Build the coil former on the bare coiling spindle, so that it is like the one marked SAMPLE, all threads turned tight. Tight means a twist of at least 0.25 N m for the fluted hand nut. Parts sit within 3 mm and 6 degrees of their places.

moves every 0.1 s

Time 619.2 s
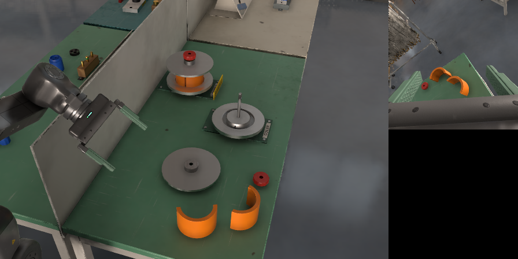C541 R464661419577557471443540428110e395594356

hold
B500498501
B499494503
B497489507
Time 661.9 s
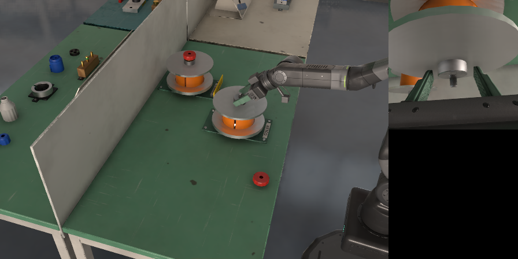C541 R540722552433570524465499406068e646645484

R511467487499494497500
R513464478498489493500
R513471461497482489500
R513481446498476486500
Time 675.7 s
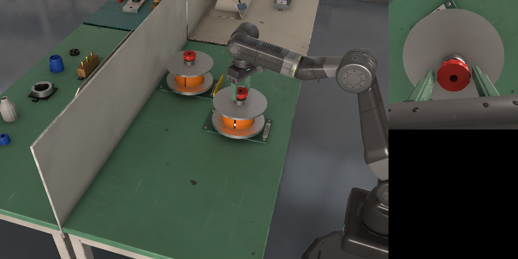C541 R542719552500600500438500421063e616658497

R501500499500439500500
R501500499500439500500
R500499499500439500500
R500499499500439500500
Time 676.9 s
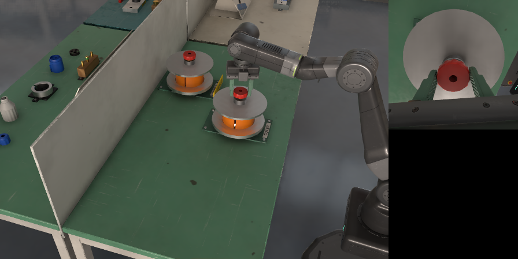C541 R542719552499600500600501499053e617658497

R501499500500500500490
R501499500500500500490
R501499500500505500490
R501500500500526500500
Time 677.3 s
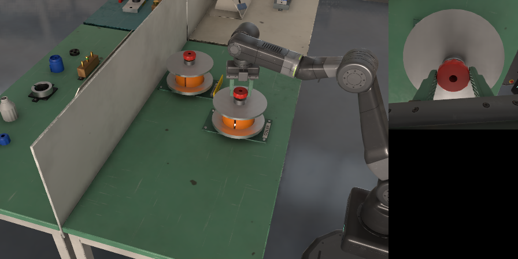C541 R542719552499600500600500493053e617658497

R501500500500548500500
R501500500500558500500
R501500500500560500500
R501500500500561500500
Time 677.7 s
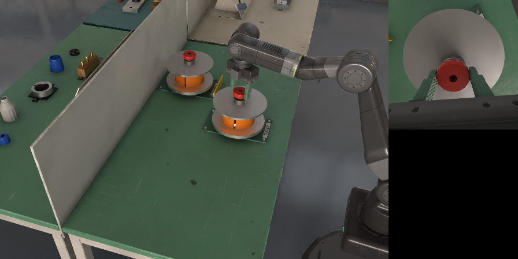C541 R542719552499600500561500421053e617658497

R501500500500562500500
R501500500500562500500
R502500500500561500500
R502500500500561500500
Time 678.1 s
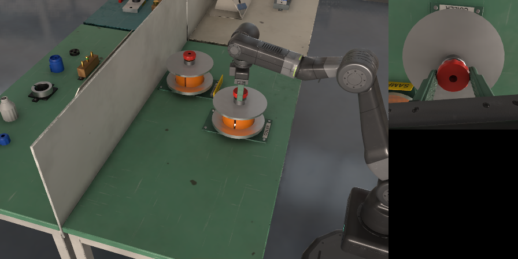C541 R542719552500600501475500403053e617658497

R502500500500561500500
R502499499500561500500
R501499499500561500500
R501499499500562500500
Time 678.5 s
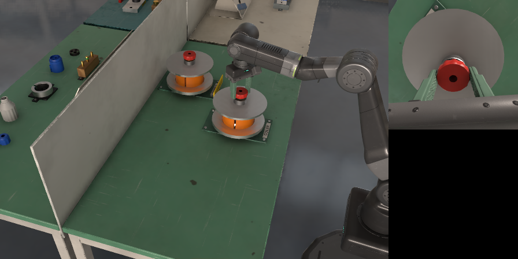C541 R542719552500600501414501449053e616658497

R502499500500562500500
R502499500500561500500
R501499500500561500500
R501499499500561500500
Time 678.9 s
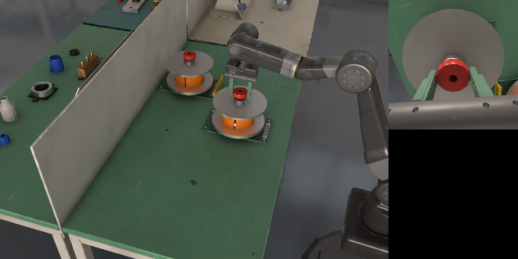C541 R542719552501600500407501536053e616658497

R501499499500561500500
R501499499500561500500
R501499499500561500500
R501499500500561500500
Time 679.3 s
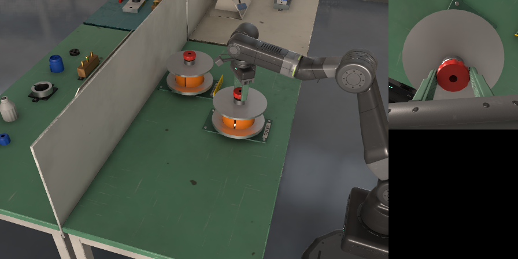C541 R542720552501600500480501598053e616658497

R501499500500557500500
R501499500500537500500
hold
hold
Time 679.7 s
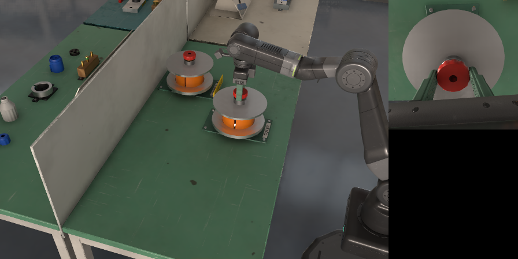C541 R542720552500600499524501597053e616658497

R501499499500500500500
hold
R501499499500500500510
hold
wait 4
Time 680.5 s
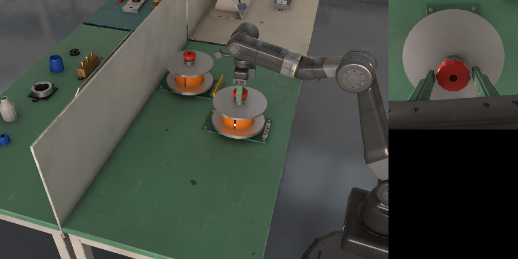C541 R542719552500600499524501597063e616658497

R501500500500496500500
R501500500500475500500
R501499500500453500500
R501499499500442500500
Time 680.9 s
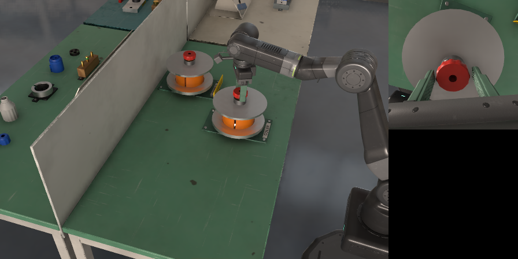C541 R542719552501600500478501598063e616658497

R501499499500439501500
R501499499500439501500
R501499500500439500500
R500500500500439500500
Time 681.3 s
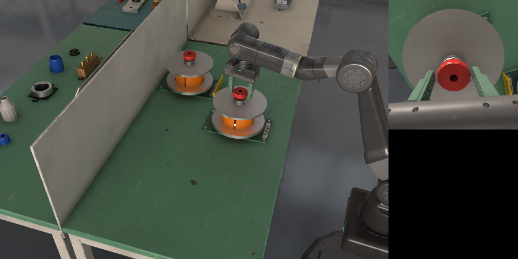C541 R542719552500600500410500544063e616658497

R500500499500439500500
R501499499500439500500
R501499499500439500500
R501499500500439500500
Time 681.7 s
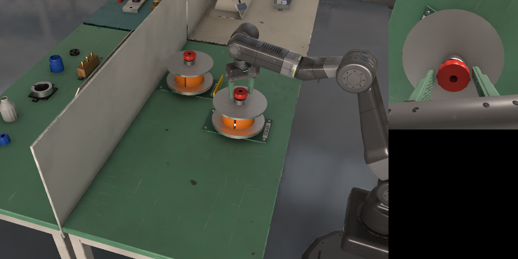C541 R542720552500600500410500457063e616658497

R501499500500439500500
R501499500500439500500
R501499499500439500500
R501499499500439500500
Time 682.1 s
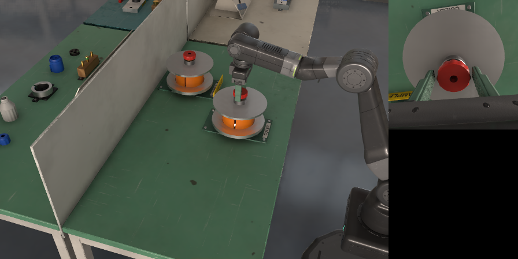C541 R542719552500600500477500403063e616658497

R501500499500439500500
R500500499500439500500
R500499500500439500500
R501499500500439500500
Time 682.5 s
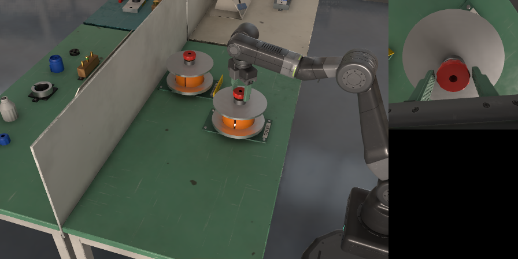C541 R542719552500600500562500421063e616658497

R501499499500439501500
R501499499500439501500
R501499499500443500460
R501500500500464500460
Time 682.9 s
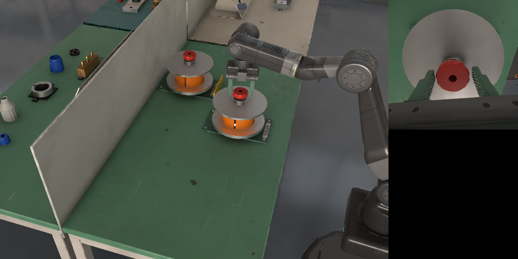C541 R542719552500600500600500493063e617658497

R501500500500486500460
R501499500
R501499499500500500460
R501499499500501500490
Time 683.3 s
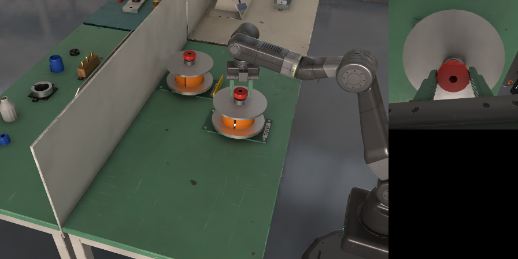C541 R542720552500600499600500499052e617658497

R501499499500505500490
R501499499500525500490
R501499499500548500500
R501499499500559500500
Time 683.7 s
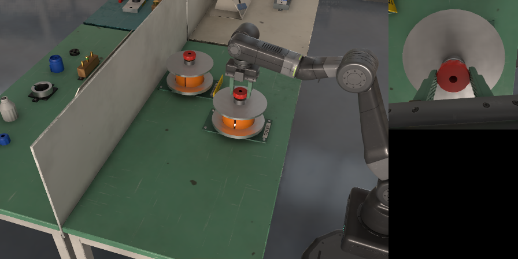C541 R542720552500600500588500453052e617658497

R501499499500561500500
R501499499500561500500
R501499499500561500500
R501499499500561500500
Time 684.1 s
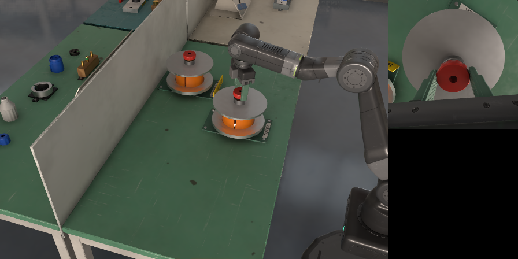C541 R542720552499600500519500402052e617657497

R501499499500561500500
R501499500500561500500
R501499500500561500500
R501499500500562500500
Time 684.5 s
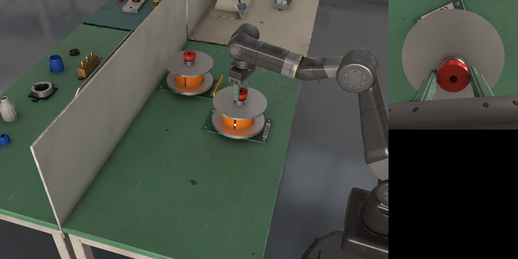C541 R542720552500600501435500424052e617658497

R501499500500562500500
R501499500500561500500
R501499500500561500500
R501499500500561500500
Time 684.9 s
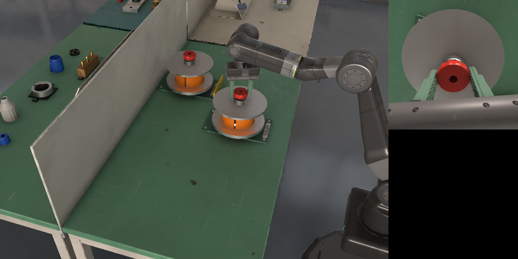C541 R542720552500600500400500492052e616658497

R501499500500561500500
R501499500500561500500
R502499500500562500500
R502499500500562500500
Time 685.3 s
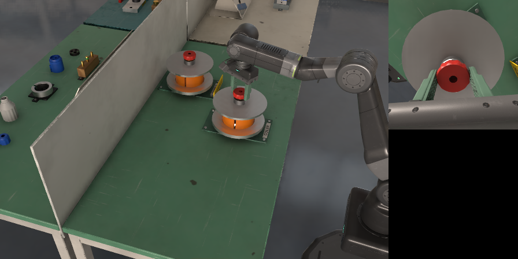C541 R541720552501600500441500581052e616658497

R502499500500561500500
R502499500500561500500
R502499500500557500500
R502499499500536500500
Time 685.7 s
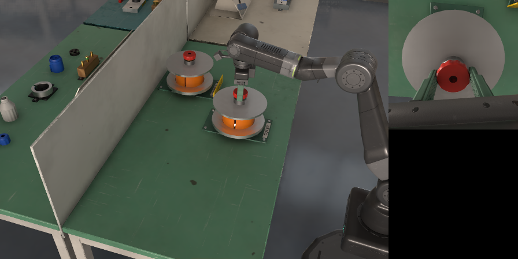C541 R541720552500600500520500598052e616658497

R502499499500514500500
hold
hold
R502498499500500500511
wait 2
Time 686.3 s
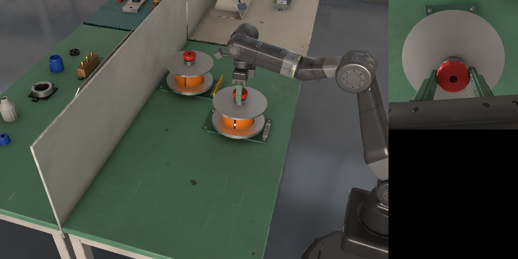C541 R541720552500600500526500597052e616658497

R502498499500499500500
hold
hold
R500500500500496500500
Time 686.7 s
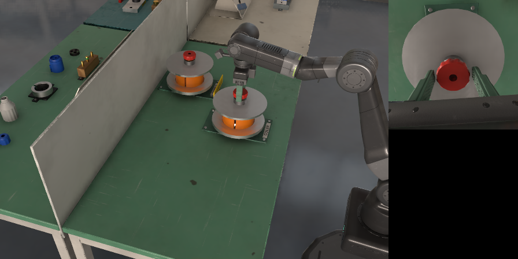C541 R542720552500600500525500597063e616658497

R500500500500475500500
R501500500500452500500
R501499499500441500500
R501499499500439500500
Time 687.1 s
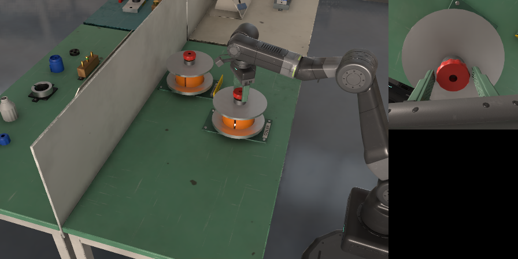C541 R542720552501600500458500591063e616658497

R501499499500439500500
R501499500500439500500
R501499500500439500500
R501499499500439500500
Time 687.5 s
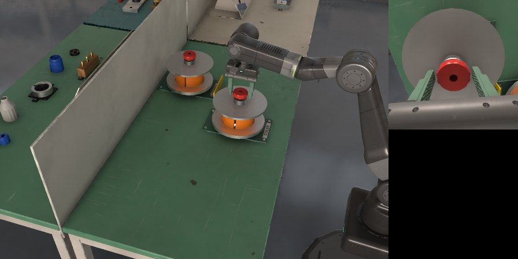C541 R542720552501600501403500523063e616658497

R501500499500439500500
R500500499500439500500
R500499500500439500500
R501499500500439500500
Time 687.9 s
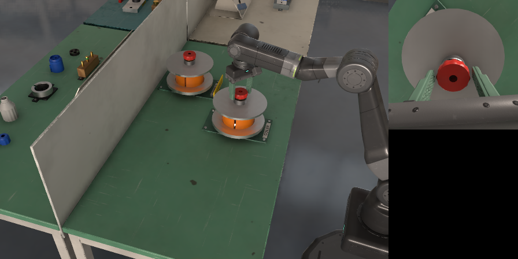C541 R542720552500600501421500439063e617658497

R501499499500439500500
R501499499500439500500
R501499499500439500500
R501500500500439500500
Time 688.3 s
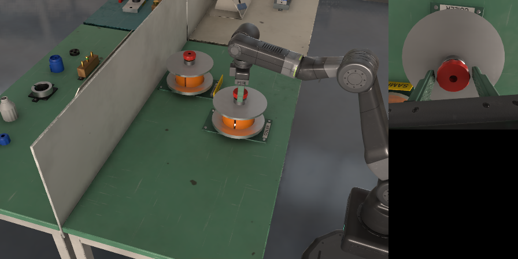C541 R542720552499600500488500401063e617657497

R501500500500438500500
R501499499500438500500
R501499499500439500500
R501499499501439500500
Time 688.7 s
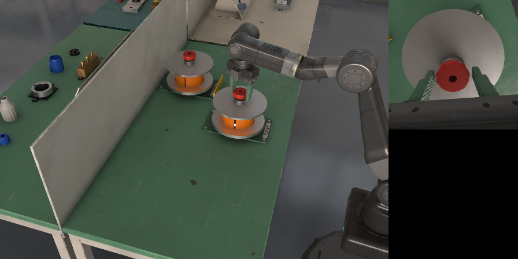C541 R542720552500600499578500437063e617658497

R500499500501439500500
R500499499500443500460
R501500499500464500460
R501499500500486500460
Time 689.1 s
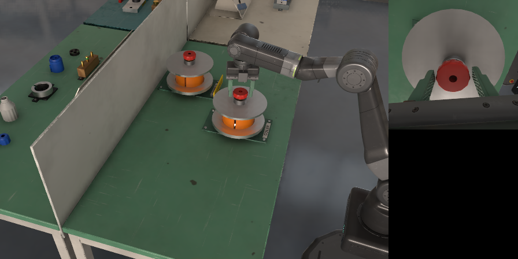C541 R542720552500600500600500498063e616658497

hold
hold
R501500499500501500490
R501500499500505500490
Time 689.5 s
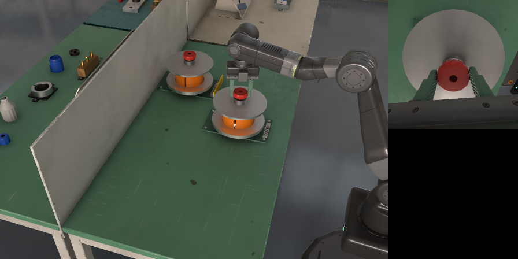C541 R542720552500600500600500497053e616658497

R501500499500525500490
R501500499500547500500
R501500499500559500500
R501500499500561500500
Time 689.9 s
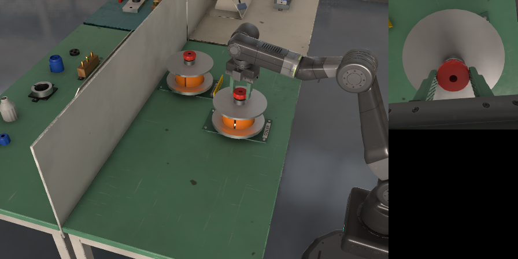C541 R542720552500600500576500435053e616658497

R501500499500561500500
R501500499500561500500
R501500499500561500500
R501500500500561500500
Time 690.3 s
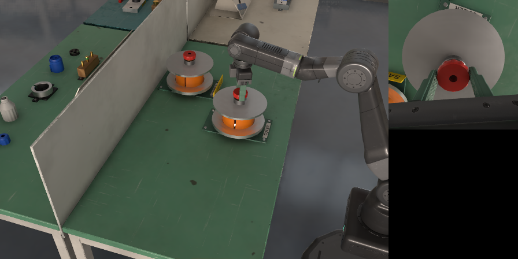C541 R542720552500600500497500400053e617658497

R501500500500562500500
R501500500500562500500
R501500500500561500500
R501500500500561500500
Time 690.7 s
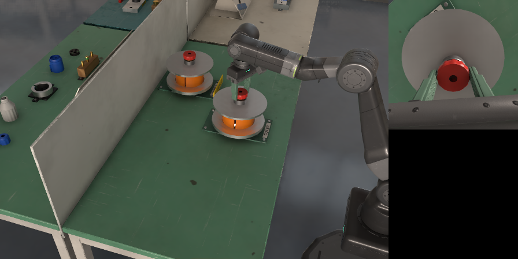C541 R542720552500600500420500440053e617658497

R501500500500561500500
R501500500500561500500
R501500500500561500500
R501500500500562500500
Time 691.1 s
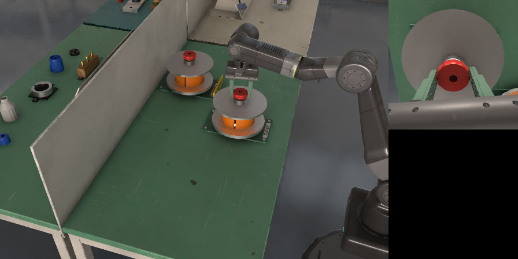C541 R542720552500600500403500526053e616658497

R501500500500562500500
R502500500500561500500
R502500500500561500500
R502500500500561500500
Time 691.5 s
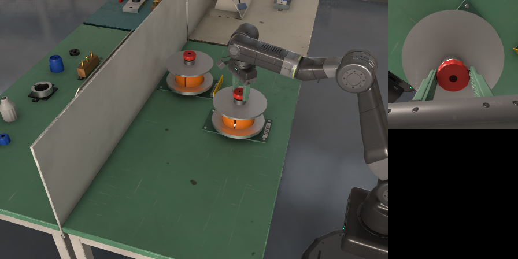C541 R541720552500600500460500592053e616658497

R502500500500561500500
R502500500500557500500
R502500499500537500500
hold
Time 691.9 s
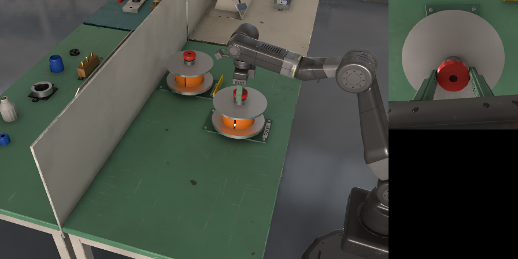C541 R541720552500600500525500597053e616658497

hold
R502500499500500500500
hold
R502500499500500500510
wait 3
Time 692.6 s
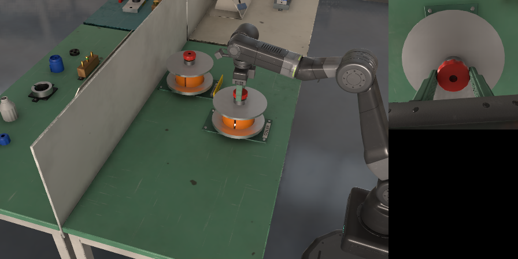C541 R542720552500600500525500597058e616658497

hold
R501499500
R500499500500496500500
R500499500500476500500
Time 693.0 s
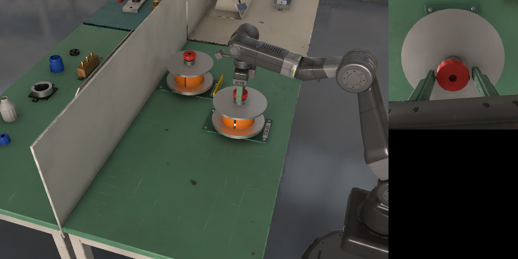C541 R542720552500600500519500598063e616658497

R501499499500455500500
R501499499500445500500
R501499499500443500500
R501499500500442500500
